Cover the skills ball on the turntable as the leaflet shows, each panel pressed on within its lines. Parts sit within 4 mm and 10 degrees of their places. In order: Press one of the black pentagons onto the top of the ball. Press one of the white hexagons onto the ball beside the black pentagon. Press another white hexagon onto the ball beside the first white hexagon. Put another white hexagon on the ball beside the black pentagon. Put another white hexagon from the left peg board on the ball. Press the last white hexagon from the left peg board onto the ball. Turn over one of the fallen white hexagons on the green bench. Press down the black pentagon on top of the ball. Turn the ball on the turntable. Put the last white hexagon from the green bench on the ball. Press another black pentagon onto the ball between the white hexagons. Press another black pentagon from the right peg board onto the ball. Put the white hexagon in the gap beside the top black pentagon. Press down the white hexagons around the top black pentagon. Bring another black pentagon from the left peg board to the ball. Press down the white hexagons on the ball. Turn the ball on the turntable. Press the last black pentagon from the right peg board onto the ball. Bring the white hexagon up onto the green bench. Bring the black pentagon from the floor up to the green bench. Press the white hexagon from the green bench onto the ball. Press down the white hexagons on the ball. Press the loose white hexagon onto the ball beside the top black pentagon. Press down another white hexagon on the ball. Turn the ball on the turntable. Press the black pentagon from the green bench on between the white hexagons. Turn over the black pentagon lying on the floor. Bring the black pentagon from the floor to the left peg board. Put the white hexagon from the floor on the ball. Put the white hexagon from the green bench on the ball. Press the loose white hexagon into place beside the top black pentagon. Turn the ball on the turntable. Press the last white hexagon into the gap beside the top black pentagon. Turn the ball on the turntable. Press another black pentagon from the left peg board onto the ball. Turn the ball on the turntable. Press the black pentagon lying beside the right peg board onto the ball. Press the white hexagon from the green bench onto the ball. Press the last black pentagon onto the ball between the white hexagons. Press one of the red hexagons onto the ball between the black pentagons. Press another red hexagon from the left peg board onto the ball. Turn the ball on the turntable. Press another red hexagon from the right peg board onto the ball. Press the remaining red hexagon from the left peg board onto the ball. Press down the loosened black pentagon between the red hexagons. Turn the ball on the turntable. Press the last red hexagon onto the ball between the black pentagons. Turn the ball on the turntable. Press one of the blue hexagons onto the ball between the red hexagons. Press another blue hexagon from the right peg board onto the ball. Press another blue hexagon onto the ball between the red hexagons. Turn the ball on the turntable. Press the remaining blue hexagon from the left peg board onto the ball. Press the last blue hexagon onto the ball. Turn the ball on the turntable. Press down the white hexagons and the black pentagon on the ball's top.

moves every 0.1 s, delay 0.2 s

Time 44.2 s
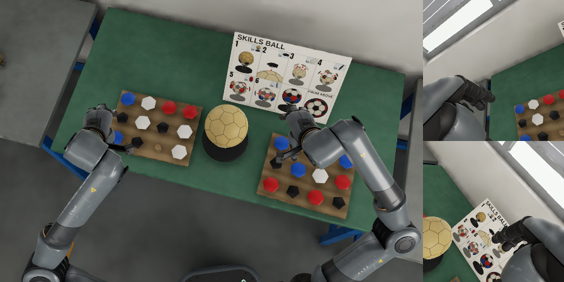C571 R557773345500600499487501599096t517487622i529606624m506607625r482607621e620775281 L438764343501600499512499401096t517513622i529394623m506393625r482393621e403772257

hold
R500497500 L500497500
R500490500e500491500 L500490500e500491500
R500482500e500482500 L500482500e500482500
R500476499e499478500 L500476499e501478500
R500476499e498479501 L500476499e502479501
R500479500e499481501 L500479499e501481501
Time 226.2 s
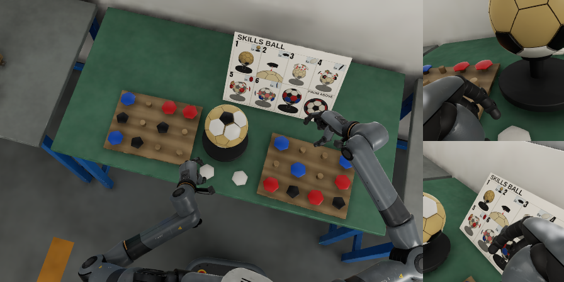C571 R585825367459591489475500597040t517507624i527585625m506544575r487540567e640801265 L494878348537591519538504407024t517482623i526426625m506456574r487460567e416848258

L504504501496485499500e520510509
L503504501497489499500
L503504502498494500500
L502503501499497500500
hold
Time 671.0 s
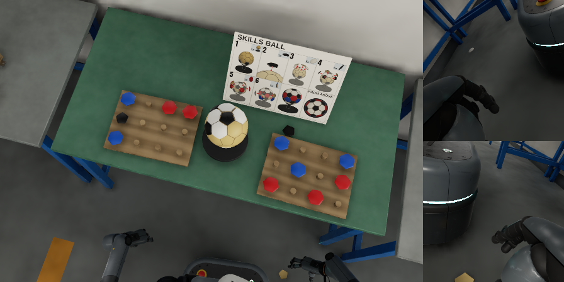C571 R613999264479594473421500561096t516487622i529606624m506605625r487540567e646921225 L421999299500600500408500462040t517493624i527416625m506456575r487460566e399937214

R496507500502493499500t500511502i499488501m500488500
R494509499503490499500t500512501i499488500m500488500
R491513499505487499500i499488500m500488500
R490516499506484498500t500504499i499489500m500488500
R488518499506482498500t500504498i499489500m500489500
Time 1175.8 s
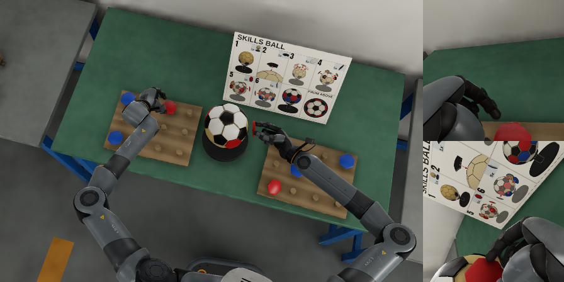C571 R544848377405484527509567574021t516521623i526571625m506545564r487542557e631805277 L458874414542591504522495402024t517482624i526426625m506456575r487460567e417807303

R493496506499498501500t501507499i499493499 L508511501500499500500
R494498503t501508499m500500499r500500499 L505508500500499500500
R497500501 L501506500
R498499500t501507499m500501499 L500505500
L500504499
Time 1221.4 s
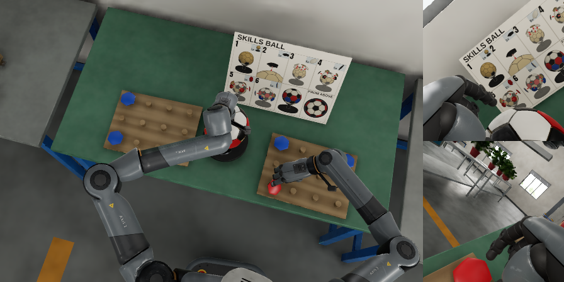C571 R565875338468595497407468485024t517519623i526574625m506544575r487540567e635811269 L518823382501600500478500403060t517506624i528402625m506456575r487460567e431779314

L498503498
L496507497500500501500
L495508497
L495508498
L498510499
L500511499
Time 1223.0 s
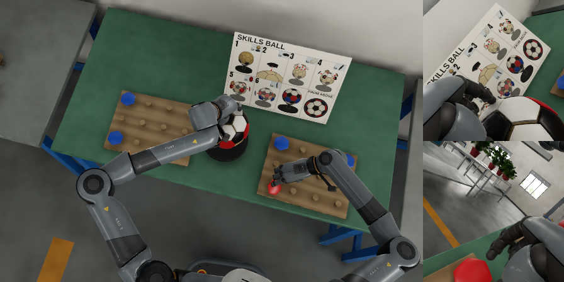C571 R565875338468595497407468485024t517519623i526574625m506544575r487540567e635811269 L517830381500600500431500428066t518510623i529398624m506456575r487460567e426781311

L501504502499537500500i499507502
L501504502499535500500t497492501
L501504502500528500500t497491502i499508502
L501505501500521500500t497491502
L500504501500512501500t498490502i499509502
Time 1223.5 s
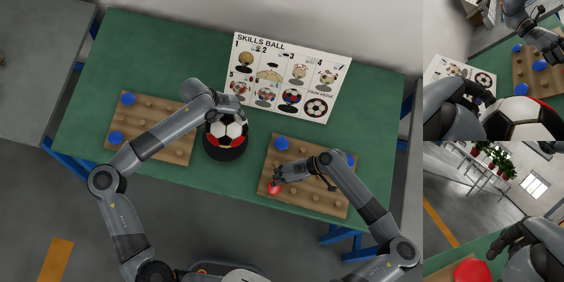C571 R565875338468595497407468485024t517519623i526574625m506544575r487540567e635811269 L518830382500600500401500490065t517509623i529399624m506456575r487460567e433786316

L500505501t498489502
Lt498488502
Li499509502
R500501500 Lt499488503i499510502
R499503497 Lt499487503
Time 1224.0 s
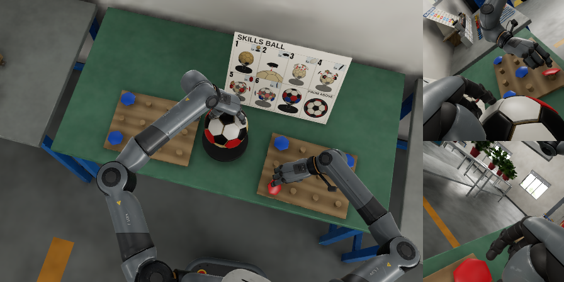C571 R565875338468595497407468485024t517519623i526574625m506544575r487540567e635811269 L518830381500600501400500509064t516509623i529399625m506456575r487460567e438788318

R498505495e502497498 Li499511502
R498507495 Lt500486503
R498506495 Lt500486503i499511502
R497506495499500501500 Lt500485503
R497506497
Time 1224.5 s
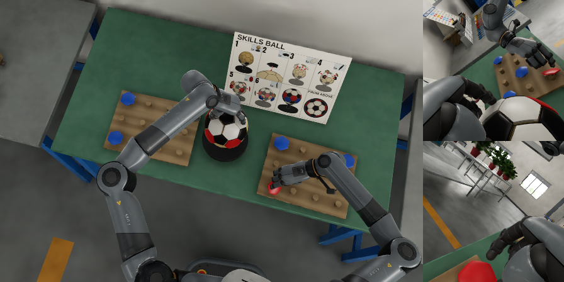C571 R564877335468595497407468485024t517519623i526574625m506544575r487540567e635810269 L518830381500600501400500509064t516509623i528400625m506456575r487460567e438788318

R497506500 Lt500484503i499512502
R498506502
R499504503 Lt500483502
hold
Li499513502
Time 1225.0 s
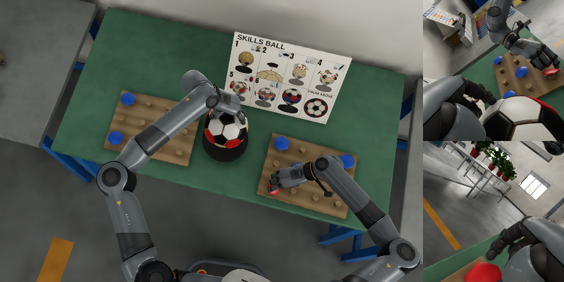C571 R563880334467594497407467485024t517519623i526574625m506544575r487540567e635812268 L518830381500600501400500509064t516508623i528400625m506456575r487460567e438788318

Lt501483502
Lt501482503
Li499514502
L500505501
Lt501481503i499514502
R500501501 Li499515502
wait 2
R500501502
R500502502 Lt501480503i498516502
R500502502 Li498516503
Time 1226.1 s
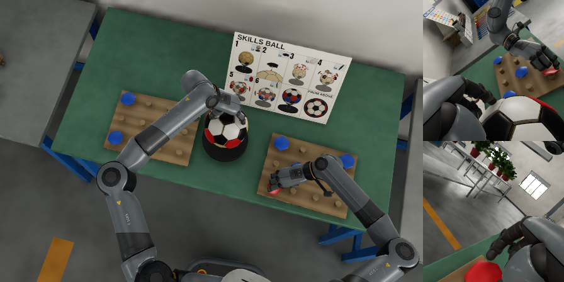C571 R562880334467594497407467485024t517519623i526574625m506544575r487540567e635812268 L518830381500600501400500509063t516508623i528400625m506456575r487460567e438788318

R500502501
R499502501
R499503502 Li498517502
Lt501481503
R500502502
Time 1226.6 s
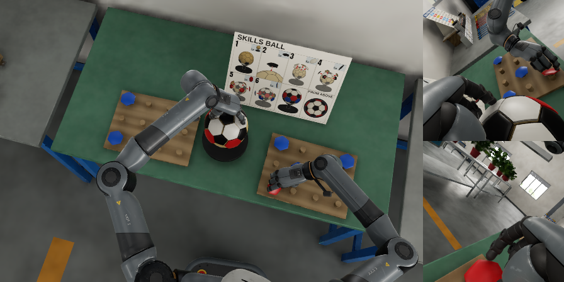C571 R562881334467594497407467485024t517519623i526574625m506544575r487540567e634813269 L518830381500600501400500509063t516508623i528400625m506456575r487460567e438788318

R500502502 Lt501482503i498517502
R499503502 Li498517502
R500501501 L500501501500500500500
Lt501482503i498517502
hold
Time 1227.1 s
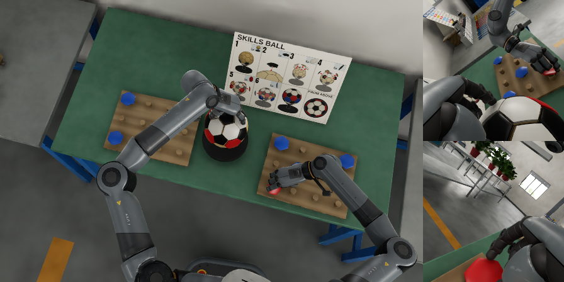C571 R562882335467594497407467485024t517519623i526574625m506544575r487540567e634813269 L518830381500600501400500509063t516509623i528401625m506456575r487460567e438788318

Ri500500499
Lt501485503
Li499513502
Rt499499501
Ri500501500
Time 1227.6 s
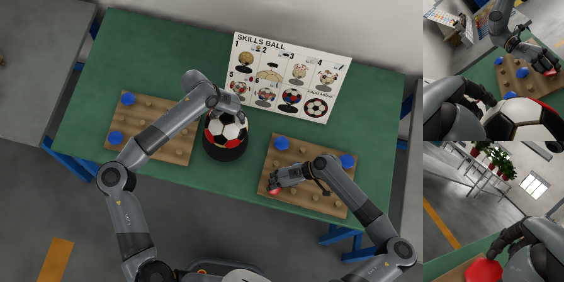C571 R562881335467594497407467485024t517519623i526575625m506544575r487540567e634813269 L518829381500600501400500509060t516506624i528404625m506456575r487460567e438787318

R500502501t500504500i500497500m500500499r500500499 Lt501486502i499512501
Rt501509498i500493499m500500497r500500497
Rt501507499 Lt501487502i499511501
R499502501t500504499i499496500m500500497r500500497
Ri500498500m500500497r500500497 Li499510501
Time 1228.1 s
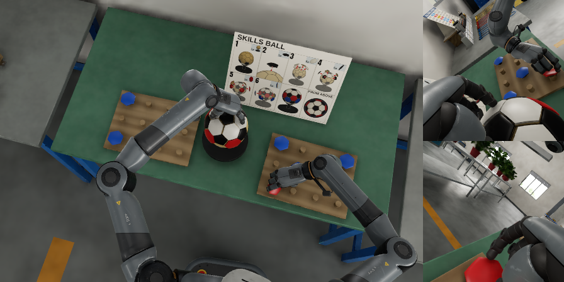C571 R562882335467594497407467485022t517520624i526574624m506544574r487540566e634813269 L518829381500600501400500509059t516506624i528404625m506456575r487460567e438787318

Rt500502500m500500497r500500497
Rt500505500i500496500r500501498 Li499509502
Rt500512498i499490498
Rt501519496i499484496m500500498r500501498 Li499509502
Ri498483496m500500497r500501497 Lt501488502i499509501
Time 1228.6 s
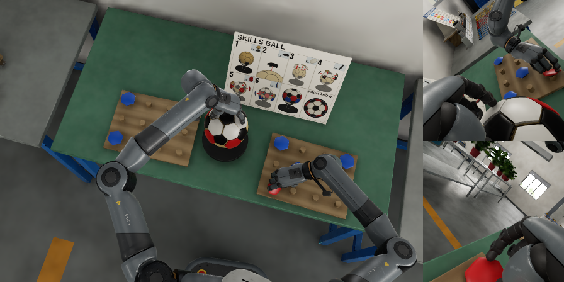C571 R562882335467594497407467485020t517521623i526572624m506544569r487541561e634813269 L518829381500600501400500509060t516506624i528403625m506456575r487460567e438787318

Li499508501
Rm500500497r500501498
Rt502517496i499485496r500501498
Rt501515497i499487497m500501498 Lt502488502i499507501
Rt501513497i499489497
R499502501t501512498i499490498m500501499 L500503501t502491502i500504501
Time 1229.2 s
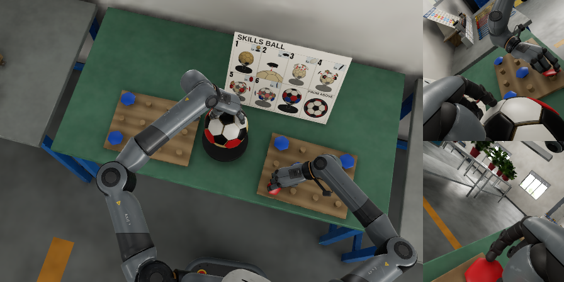C571 R562882335467594497407467485020t516521624i526571625m506544565r486543557e634813269 L518829381500600501400500509059t517506624i528403625m506456575r487460567e438787318

R500500500t501511498 L500500501
R502497499 L501497501t502494501i500502501
R504493497t501509498i499492498 L501493501t501496501i500501501
R507487495t502505499i500496499 L500490501t500498500
R510480492498501501500t501504499i500498499m500500501r500499501 L499490502500498500500t499503499i500496499
R514474491494504502500i500497499m500499503r500499502 L497491506500495499500t499507499i501495499
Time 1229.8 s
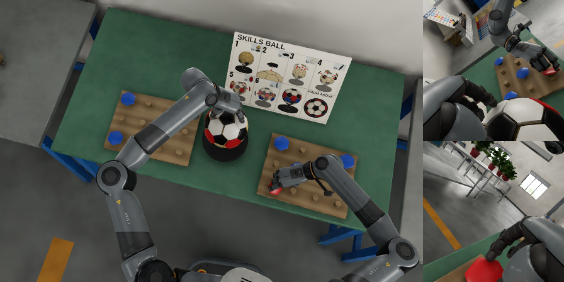C571 R563879334467594497407467485020t516522624i526572625m506545564r486543557e635812268 L518827382500600500400500509055t518501625i528403626m506456575r487460567e438787318

R516470492489507505500t501506499i500495499 L495492513500491499500t499508499
R517470494484510507500t501509498i499491498m500500501 L492495519500487498500
R516474498480513508500t501512498i499488498m500501498r500500499e505488494 L490498523500483498500
R514479502478514509500t502514497i499486497r500501499e503494495 L485500527499480497500t500496500i500505500
R511482505478514509500t502516496i499484496r500501498e500508496 L481501529499478496500t500490501i499511500
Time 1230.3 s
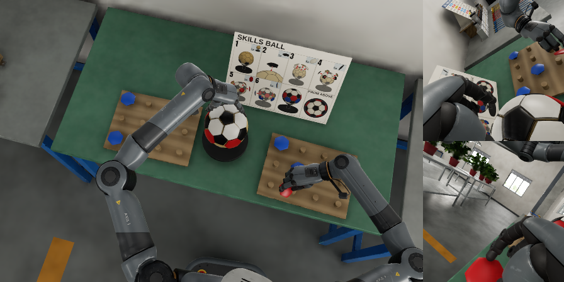C571 R571864330458590484409459505020t516522623i526572625m506544566r487542558e640806261 L515823388502600500400502493066t517510623i529398625m506456575r487460567e438785318

R509486507478514509500t503517496i499483495m500500499e499515494 L477504530499477496500t500487500i499512500
R508489509478514509500i499484496e498518494 L475505529499477496500t500488500i499511500
R506491511478514509500t503514497i499486496e497518495 L473507528498476495500t500489500i499512500
R504493513478514509500t502511498i499489498e496519495 L470509526498476494500t500489500i499512500
R502495515479514508500t502512497i499488497e495520496 L467510525498477494500t500490500i499511500
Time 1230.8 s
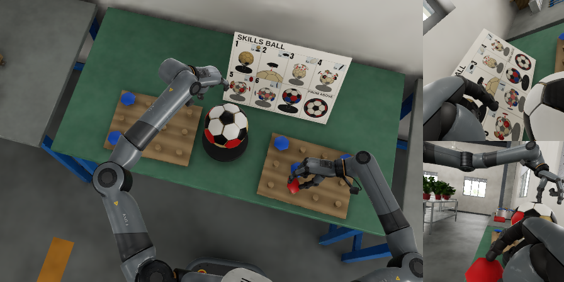C571 R576855333438570464424455546020t515522623i526572625m506545564r486543556e640809259 L504825405509600499413508452044t517495624i527413625m506456575r487460567e436785317

R500498516479515508500t502514497i499487497e494521496 L465511523497477494500t500491500i500505500
R498499518479515509500e493521497 L464513521497477494500t500502500
R497500519479514509500e491522497 L462515519497476495500t500497500i500507499m500500499r500500499
R495501519479514508500e491520497 L460516517497476495500t499500500i500502500m500499500r500500501
R492502520479515508500e492518496 L458518515497477494500t500496500r500500501
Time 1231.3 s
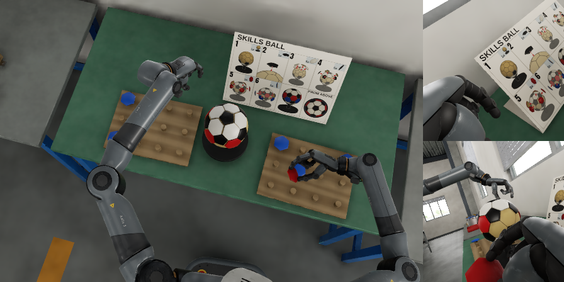C571 R576852342418542461447471580020t515522623i526572625m506545564r486543556e637820257 L486831418521598499444511418028t517485624i526424625m506456575r487460567e431788315

R490502520479515509500e493516497 L455520512497477494500m500500501r500500501
R488502520478515509500e494513497 L454521509497477494500t500498500
R487502521478515508500e494511498 L453523507497477494500r500500499
R484503521479514508500e497505500 L453524504497477495500
R482502521479515508500t503513498i499488497e501498503 L452526501497478495500e490504492
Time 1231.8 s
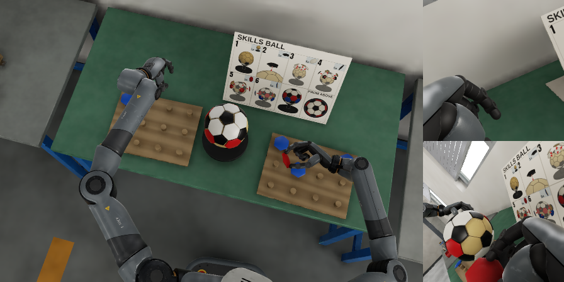C571 R570852354404513474474502597020t515522623i526572625m506545564r486543556e633829256 L462842425531595504487509401024t517482624i526426625m506456575r487460567e425790312

R479501520479515508500e503492505 L453527499497478495500e490504493
R477500519479515508500e504487508 L453528496497478495500e491506492
R475499519479515508500e505481513 L454528493497480496500
R474498518479514508500t502511498i499490498e506474519 L457528491497481496500
R474497516481513507500t502510498 L463527491498483497500
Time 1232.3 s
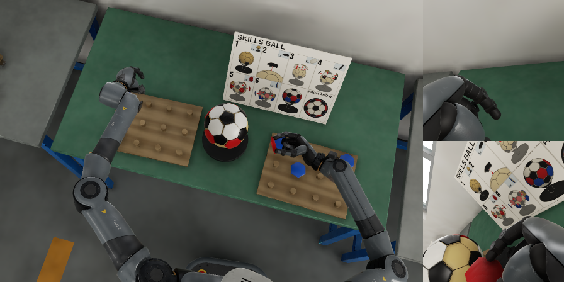C571 R560852366400492500497539592020t516522624i526572625m506545564r486543556e632828258 L436856425537592513529501404024t517482624i526426625m506456575r487460566e419793307

R475496513484511506500t502509498i499491498 L469524492498485498500
R476494511488508504500t502508498i499492498 L476520493498488498500
R480494510492506502500 L484518494499492499500
R485495507496503501500t502509498 L491514497499495499500
R490497504498501500500 L496509499500497500500
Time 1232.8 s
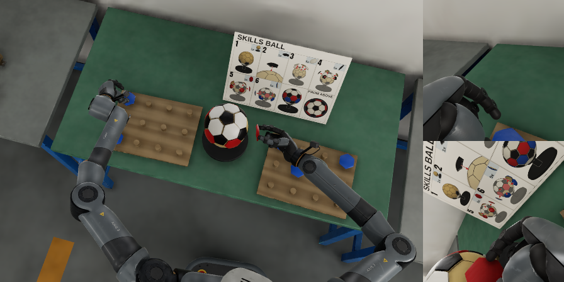C571 R546849375404483523507565576020t516522623i526572625m506545564r486543556e633812271 L419870421537591519554495416024t517482624i526426625m506456575r487460566e416798304

Rt501506499i499494499 L500504500500499500500
Rt501507499
hold
hold
hold
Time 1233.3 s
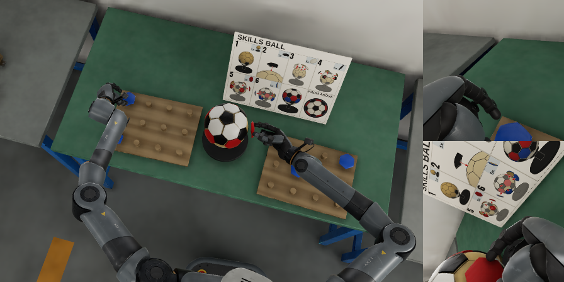C571 R543849376405484526509567574020t516522623i526572625m506545564r486543556e631805277 L417873421537591520557494418024t517482624i526426625m506456575r487460566e417800304

hold
R499499500
R499499499 L499499500
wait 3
R498497504498499501500 L504504501500499500500
R496494508497497501500 L507507503
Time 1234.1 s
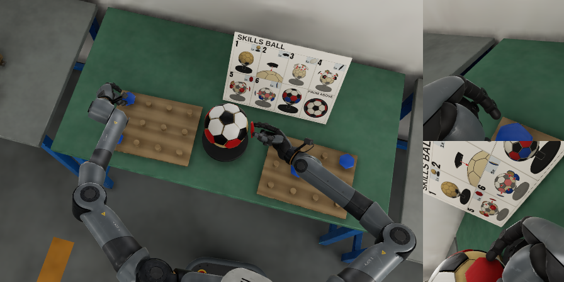C571 R542848376405484526509567574020t516522623i526572625m506545564r486543556e631805277 L417873421537591520557494418024t517482624i526426625m506456575r487460566e417800304

R495494509497497501500 L507509504
R496496508497498501500 L506509505
R497498504 L505509504500499500500
R497499501499499500500 L504508503
L502507501
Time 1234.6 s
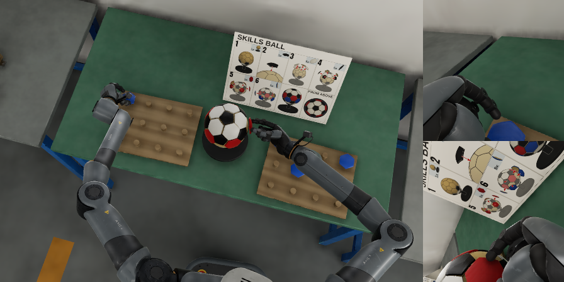C571 R540846380404483523505570571020t516522623i526572625m506545564r486543556e629804280 L420876423537591520558494419024t517482624i526426625m506456575r487460566e420803306

L501506500
L500505500
L500504500
hold
hold
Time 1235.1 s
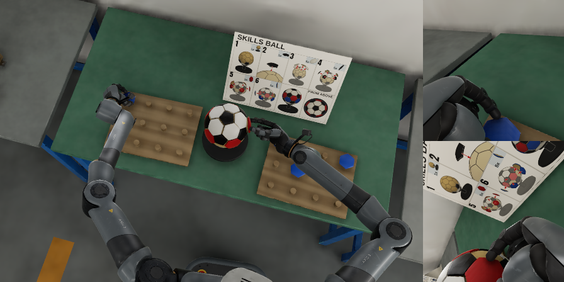C571 R539846380404483522504571570020t516522623i526572625m506545564r486543556e629804281 L421880424537591520559494419024t517482624i526426625m506456575r487460566e422806308

Lt500497500i500503500
Lt500496499i500504499m500500499
Lt500489498i499511498m500500497r500500498
Lt501482496i499517496r500500497
Lt501482496i499517495m500500497
Lm500500497r500500497
Lm500500497r500500497
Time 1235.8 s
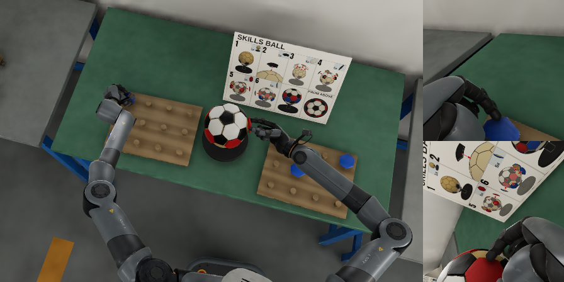C571 R540846380404483522504571571020t516522623i526572625m506545564r486543556e629804281 L421880424537591520559494419020t517479623i526429625m506456573r487460565e422806308

Lm500500497
Lm500500497r500500497
hold
Lm500500497r500499497
R499500501
Lm500500497r500499498
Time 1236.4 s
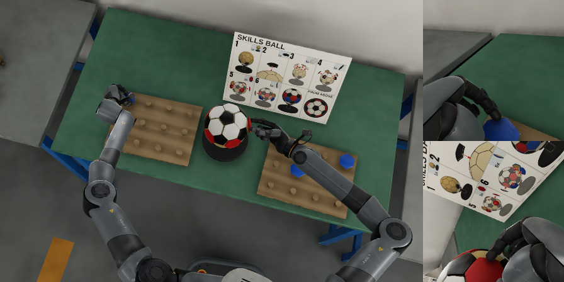C571 R540846380404483522504571570020t516522623i526572625m506545564r486543556e629804281 L421880424537591520559494419020t516479623i526429625m506456568r487460559e422806308

R498501501
R497501500
R497501500 Lm500499499r500499499
R497500500
R497500500
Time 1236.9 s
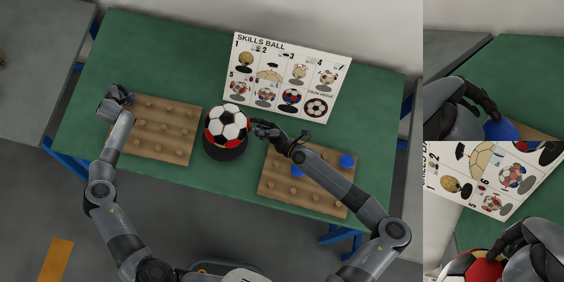C571 R539846380404483522504571571020t516522623i526572625m506545564r486543556e628804281 L421880424537591520559494419020t516479623i526429625m506456564r487458557e422806308

R497501500
hold
Rr500500501
Rt501506499m500500501
R499500500500500499500
hold
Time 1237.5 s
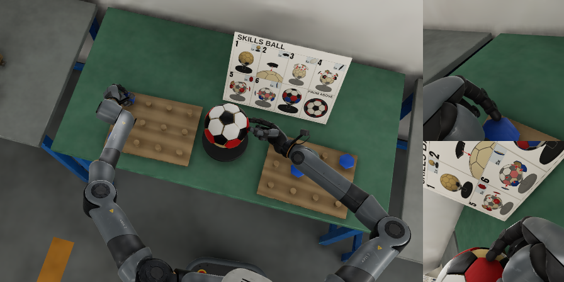C571 R538846380404483522504571571020t516522623i526572625m506545564r486543557e628804282 L421880424537591520559494419020t516479623i526429625m506455564r486458556e422806308

Rt501507499i499493499
Rt501508498i499492498m500500499
R499500501500497496500t501507499i499493499r500500499
R499499501499495493500t501506499i499494499
R499498501498494491500t501505499i500496499m500500501r500499500
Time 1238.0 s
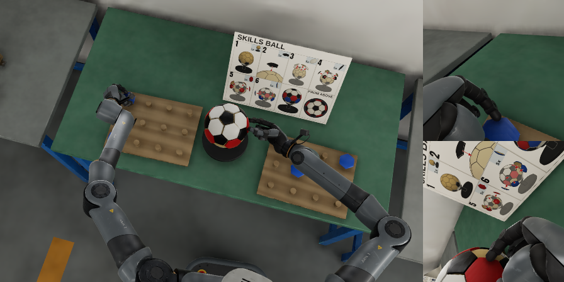C571 R538846380404484522504571571020t516522623i526572625m506545564r486543557e628803282 L421880424537591520559494419020t516479623i526429625m506455564r486458556e422806308

R499498501498494491500t501504499i500497499m500499502r500499502
R499499501t501503500m500499503r500499503
R499500501500499498500t501502500i500498500m500499503r500499503
Rt501501500m500500503r500499503
Ri500499500m500500503r500499503
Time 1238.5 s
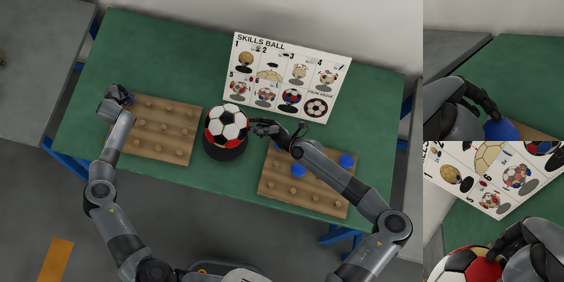C571 R538846380401497513507571570020t516522623i526572625m506544566r487542559e626795285 L421880424537591520559494419020t516479623i526429625m506455564r486458556e422806308

Rm500500503
Rt501500500m500500503r500500502
Rt500499500i500501500m500500504r500500503
R498501500t500498500m500500504r500500504
Rt500498500m500500504
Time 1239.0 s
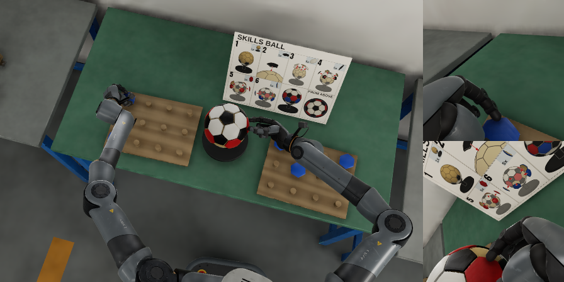C571 R538846380401497513507571570020t517522623i526572625m506544571r487541563e626795285 L421880424537591520559494419020t516479623i526429625m506455564r486458556e422806308

Rt500498500m500500502
Rt500498500i500502500
R498500500
R497500500i500502501
R496501500i500502501
R495501500
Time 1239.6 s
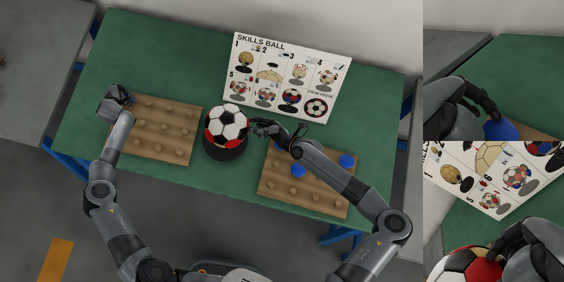C571 R538846380401497513508571570023t517519623i526573624m506544575r487541566e626795285 L421880424537591520559494419020t516479623i526429625m506455564r486458556e422806308

R494501500
R493501500t501499501i500503501
R492501500
Ri501504501
hold
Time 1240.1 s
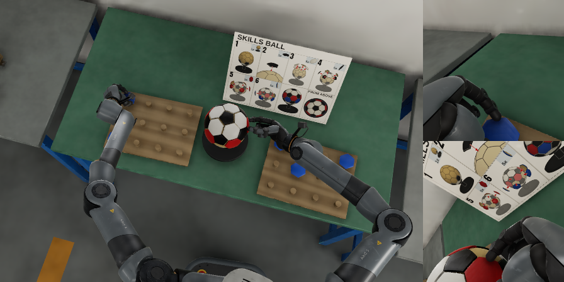C571 R538846380401497514508571570023t517518624i526572625m506544575r487541566e626794286 L421880424537591520559494419020t515479623i526429625m506455564r486458556e422806308

R492501500t500501500 L498503500
Ri500505500
R492501499
R492501499499499500500i500505500
R494501499
R497501500i500505501
R498500500
R500500500 L499502500
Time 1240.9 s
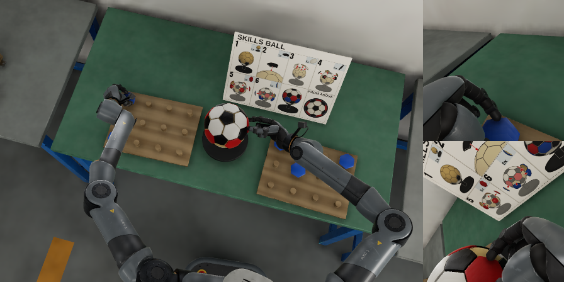C571 R538846380401497514508571570023t517520624i526574625m506544575r487541566e626794286 L421880424537591520559494419020t516479623i526429625m506455564r486458556e422806308

R501500500t500499499i500501500
R501500500i500499500
R502500500 L499502500
Rt500501500i500498499 L500502501
Ri500498499m500500499
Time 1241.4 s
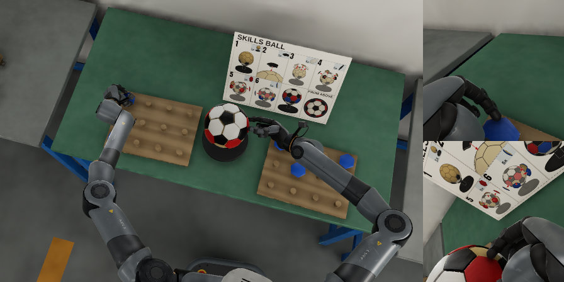C571 R538846380401497513507571570025t517519623i526577625m506544575r487541566e626795285 L421880423537591521559494419020t516479623i526429625m506455564r486458556e422806308

Rr500500499
Rt499500500i500498500m500500501r500500501
Ri500500501m500499500r500499500
Rm500500499
R500501502t500499500m500501500
Ri500499500m500501501 L500502500
R499500501m500500501r500500501 L499502500
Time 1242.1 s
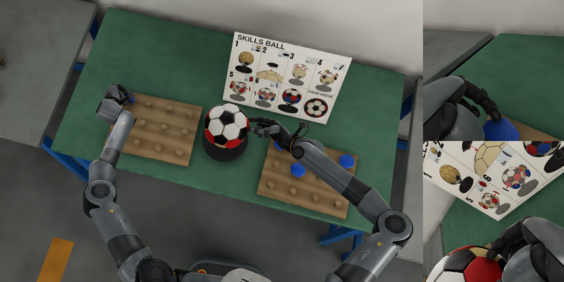C571 R539846380401497513507571570023t516520623i526575625m506543574r487540566e626795285 L421880424537591520559494419020t515479623i526429624m506455564r486458556e422806308

R499500500
hold
R501500500
R502500500
R504500500
R505499501
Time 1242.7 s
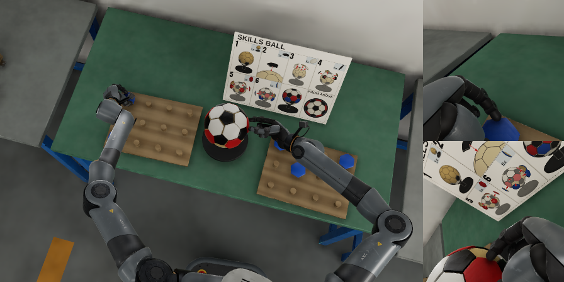C571 R539846380401497513507571570023t517519623i526574625m506544575r487540567e626795285 L421880424537591520559494419020t515479623i526429624m506455564r486458556e422806308

R507498501
R511498500501499499500
R513496500504496498500
R513493501507493497500e504509494
R511492502510490495500t500494501i500506500e502512495
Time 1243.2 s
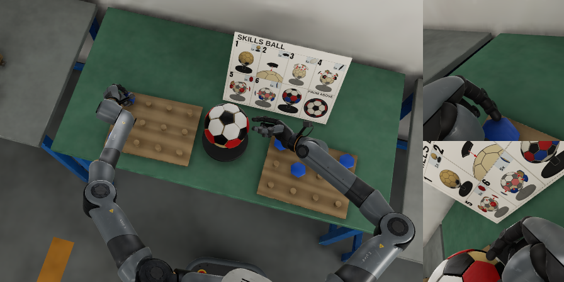C571 R542845380401498513507571570023t517519623i526574625m506544575r487540567e628796283 L421880424537591520559494419020t515479623i526429624m506455564r486458556e422806308

R508490503513486494500t500488501i501511500e498516499
R505489503515484493500t500484500i501516499
R501487503517482492500t500482500i501517500
R497485503518481492500t500485500i501515500
R494485503518481492500
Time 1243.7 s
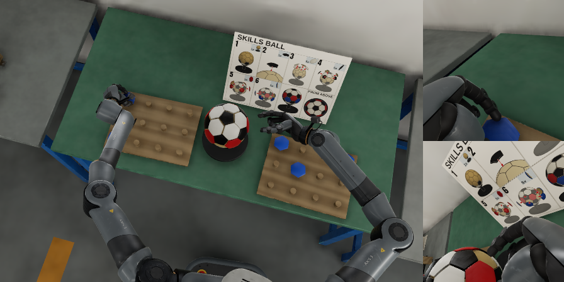C571 R548840380401507491497554584039t517509624i527584625m506544575r487540567e628803282 L421880424537591520559494419020t515479623i526429624m506455564r486458556e422806308

R492484503518481492500
R489484503519481491500
R486483503519482491500
R485483502518482491500e479489519
R483484502518481492500e476487519
